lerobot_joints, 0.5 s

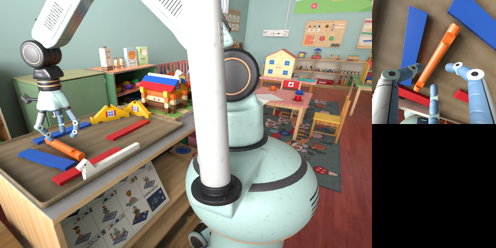R joints -22 32 98 -5 42 115, 465 195 891, 0 0 -100, 1 -100 0, 54, tips 0 -35 147, 30 17 146, -30 18 147. Torso joints 265. Base. Camera -222 487 1197, 51 -76 -40, -83 -56 1
{"j1.pos": -22.0, "j2.pos": 32.1, "j3.pos": 97.7, "j4.pos": -4.7, "j5.pos": 42.3, "j6.pos": 114.9, "grip.pos": 38, "thumb_x.pos": 0.0, "thumb_y.pos": -34.6, "thumb_z.pos": 146.8, "index_x.pos": 30.0, "index_y.pos": 17.3, "index_z.pos": 146.4, "middle_x.pos": -30.3, "middle_y.pos": 17.6, "middle_z.pos": 146.7, "t1.pos": 265.3, "forward.pos": 0.0, "left.pos": 0.0, "turn_left.pos": 0.0}

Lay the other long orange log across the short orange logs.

{"j1.pos": -21.9, "j2.pos": 33.9, "j3.pos": 97.9, "j4.pos": -4.9, "j5.pos": 40.3, "j6.pos": 115.0, "grip.pos": 38, "thumb_x.pos": 0.0, "thumb_y.pos": -34.6, "thumb_z.pos": 146.8, "index_x.pos": 29.7, "index_y.pos": 17.2, "index_z.pos": 146.3, "middle_x.pos": -30.0, "middle_y.pos": 17.5, "middle_z.pos": 146.6, "t1.pos": 265.4, "forward.pos": 0.1, "left.pos": 0.2, "turn_left.pos": 0.0}
